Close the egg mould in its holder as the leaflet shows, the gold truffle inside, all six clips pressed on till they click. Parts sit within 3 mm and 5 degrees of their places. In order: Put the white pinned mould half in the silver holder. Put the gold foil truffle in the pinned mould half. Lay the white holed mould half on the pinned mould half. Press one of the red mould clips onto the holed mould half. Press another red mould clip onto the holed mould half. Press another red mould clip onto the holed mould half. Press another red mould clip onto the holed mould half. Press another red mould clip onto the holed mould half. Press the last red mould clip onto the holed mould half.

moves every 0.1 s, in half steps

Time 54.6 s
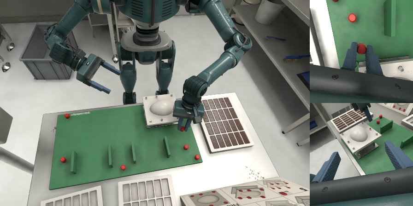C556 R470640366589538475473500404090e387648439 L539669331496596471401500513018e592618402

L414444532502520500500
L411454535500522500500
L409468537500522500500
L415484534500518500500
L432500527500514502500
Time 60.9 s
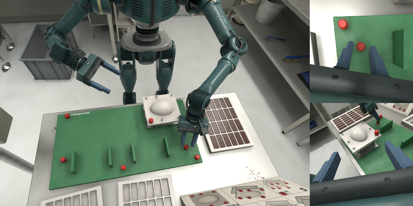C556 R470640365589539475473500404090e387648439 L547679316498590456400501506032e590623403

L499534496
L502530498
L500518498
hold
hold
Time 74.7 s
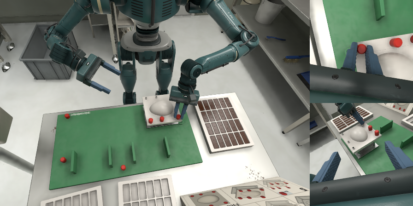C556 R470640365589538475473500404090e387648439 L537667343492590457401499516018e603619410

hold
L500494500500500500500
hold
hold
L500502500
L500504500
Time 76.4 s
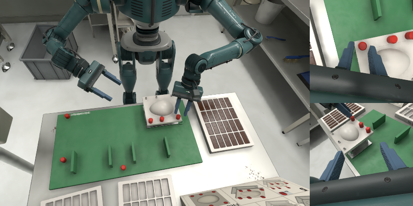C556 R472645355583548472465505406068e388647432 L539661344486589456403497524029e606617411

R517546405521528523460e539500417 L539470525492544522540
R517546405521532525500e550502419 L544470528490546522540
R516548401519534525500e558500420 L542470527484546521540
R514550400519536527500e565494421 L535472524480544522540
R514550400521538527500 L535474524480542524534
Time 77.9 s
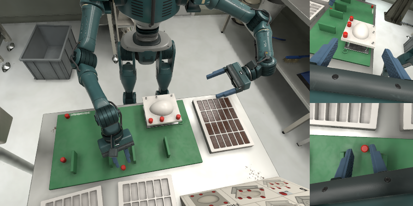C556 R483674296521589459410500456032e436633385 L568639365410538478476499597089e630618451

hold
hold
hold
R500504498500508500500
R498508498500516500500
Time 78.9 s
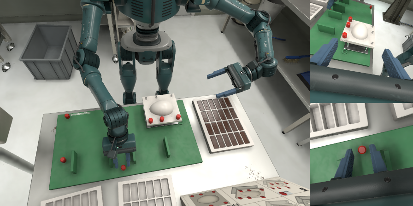C556 R482679295508589455401500483032e439633385 L568639365410538480478499597089e630618450

R499524496500514500500e508496499
R499528496e508500500
R499528496
R500518498
hold
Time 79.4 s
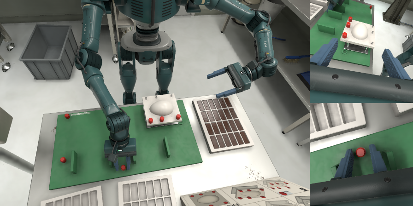C556 R482685294506589455401500487032e441633384 L568639365410538480478499597089e630618450

L500500502
R500500500500500500468
L500500500
hold
hold
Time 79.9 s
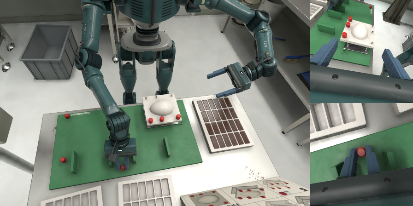C556 R482685294506589455401500487018e441633384 L568639365410538480478499597089e630618450

hold
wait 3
R500480502
R503458507500498500500
R515440528500494500500
R528436550502488500500
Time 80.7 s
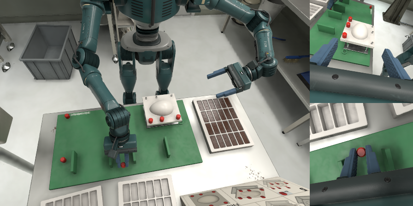C556 R483677297507589455401500485018e438632384 L568639365410538480478499597089e630618450

R539436568502484502500
R543440575502482502500
R548446583502482502500
R546450585502482500500
R551456588502478500500
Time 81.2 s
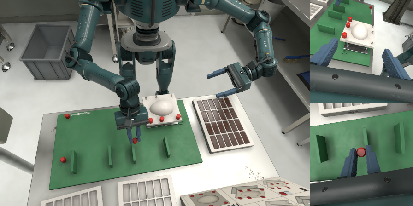C556 R494662317513589456404499471018e431634386 L568639365410538480478499597089e630618450

R551460590502476500500e499510506
R551464590502474500500e507510505
R554464594502474500500
R554468594502476500500
R554472594502476500500e508486490
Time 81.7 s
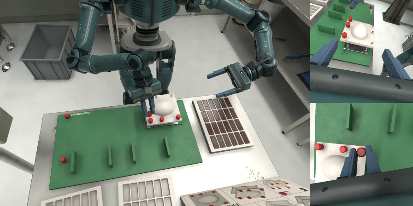C556 R507652341522589461413499451018e432636387 L568639365410538480478499597089e630618450

R555480596502472500500e508486490
R555488598502472500500e515494493
R555506598502476500500e517496495
R552522594500480500500e520500498
R546540583500484498500
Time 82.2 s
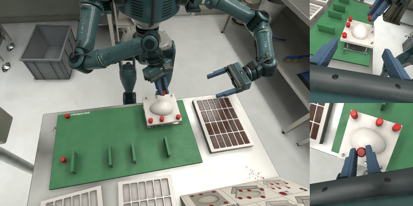C556 R520651366530589466426499433018e435634385 L568639365410538480478499597089e630618450

R540552572500484498500
R530546553500486498500
R521532537500490500500
R510518521500496500500
hold
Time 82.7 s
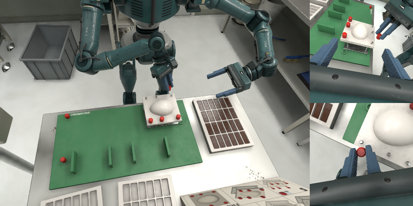C556 R527661379534589469433500426018e439640389 L568639365410538480478499597089e630618450

hold
hold
hold
hold
R510504488
R520510478
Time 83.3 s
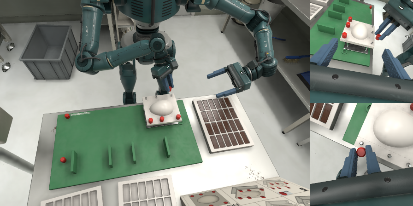C556 R528662377534589469433500426018e439640389 L567639365410538480478499597089e630618450

R520514478
R515514485
R507514493
R504514497
R502516498
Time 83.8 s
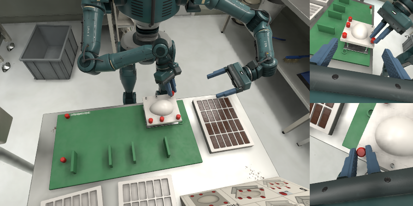C556 R531665374534589469433500426018e441640389 L568639365410538480478499597089e630618450

R500520498
R500522498
R502522498
hold
hold
R500514498
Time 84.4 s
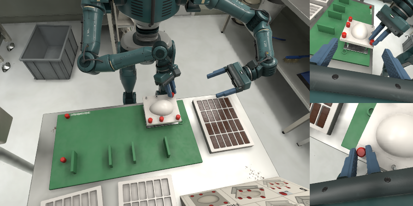C556 R531668375534589469433500426018e440641390 L567639365410538480478499597089e630618450

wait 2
R500508498
R500502498
R500498498
R500494500
R502492500
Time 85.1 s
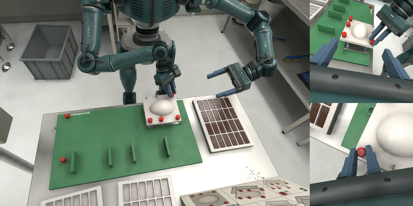C556 R531668374534589469433500426018e441641389 L568639365410538480478499597089e630618450

hold
R500496500
hold
hold
R500502502
R501506504
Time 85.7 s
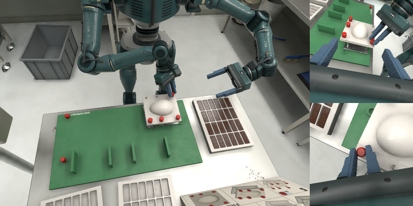C556 R531667374534589470433500426018e441641389 L568639365410538480478499597089e630618450

hold
R500502502500500500514
R500500502500500500511
hold
hold
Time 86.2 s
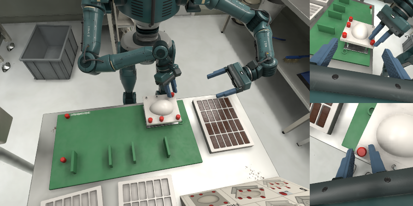C556 R532668375534589469433500426029e441641390 L568639365410538480478499597089e630618450

hold
hold
R498480498
R491460498500502500503
R460460493502510500500
R424476486506520501500
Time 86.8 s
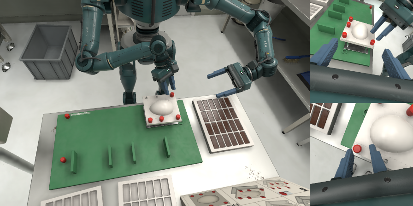C556 R528662374533589468431500428032e439639388 L568639365410538480478499597089e630618450

R399490480507524503500
R390498480507526503500
R388506480505526503500
R388510480505526503500
R388512478504530501500
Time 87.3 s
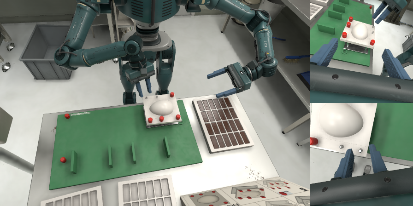C556 R498662368523591466415502448032e417638393 L568639365410538480478499597089e630618450

R388514478504534501500
R388516478503536504500
R388516480503536504500
R388516480502534502500
R388518480502532502500
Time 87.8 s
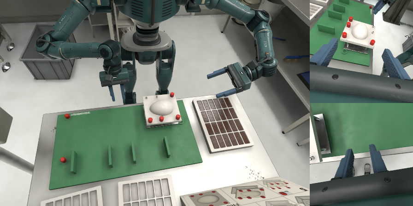C556 R472665363512592464403502474032e396635405 L568639365410538480478499597089e630618450

R388518480502532502500
R388518480501534504500
R386516479501536504500
R388516480500532502500
R388514480500528500500
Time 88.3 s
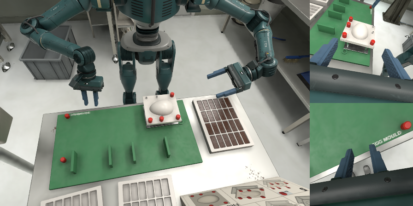C556 R440671357498593463400501506032e380626419 L568639365410538480478499597089e630618450

R388514480498524502500
R390512480498526502500
R399510482498526502500
R422506486498522500500
R446504492498514500500
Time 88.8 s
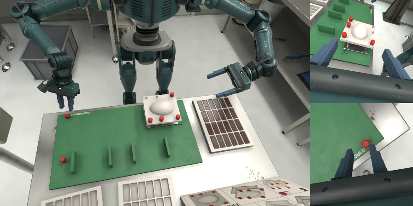C556 R415673352490593464404500527032e372615429 L568639365410538480478499597089e630618450

R473502495498508500500
hold
hold
hold
R502518498
R501536496500498502500
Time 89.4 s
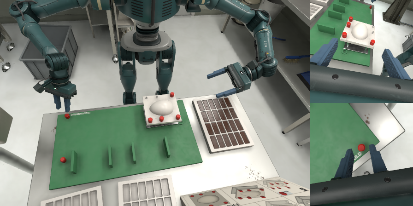C556 R413674352489592463404500529032e372615430 L568639365410538480478499597089e630618450

R501546494
R499542496
R499536496
R499530496
R500518498
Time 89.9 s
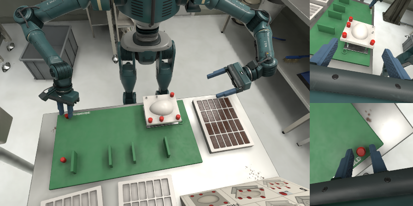C556 R413685350489592463404499528032e374620428 L568639365410538480478499597089e630618450

hold
hold
R500500500500500500468
R500500500
hold
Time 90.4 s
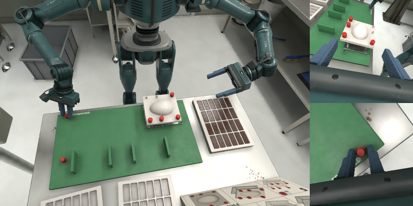C556 R413686350489592463404499528020e374620428 L568639365410538480478499597089e630618450

hold
hold
hold
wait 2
R504478501
R513460504500498500500
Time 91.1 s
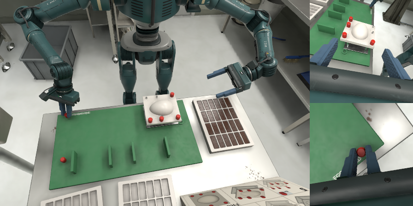C556 R414684350489592463404500528018e374620428 L568639365410538480478499597089e630618450

R547458512502488500500
R583468519504476499500
R604474525504472499500
R609478526504474499500
R611478528504470499500
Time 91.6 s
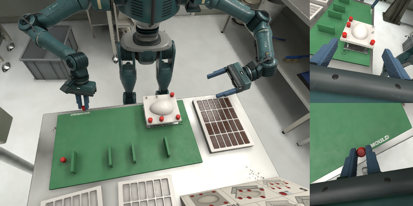C556 R436675356496593464400499508018e378624423 L568639365410538480478499597089e630618450

R613476528502464500500
R611474526500462500500
R611474526502464500500
R613474528502466498500e558528442
R611474528502466498500
